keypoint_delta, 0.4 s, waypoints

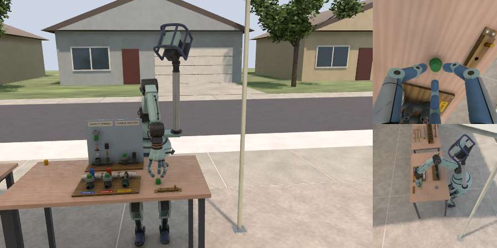R -160 629 1474, 0 100 0, -10 0 -99, 38, tips 0 -27 146, 24 14 147, -23 14 146. Base. Camera 685, 0 23 97, 100 1 0

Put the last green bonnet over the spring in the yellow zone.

R502529498500500504499500495t500500500i500500500m499501500 B500500500
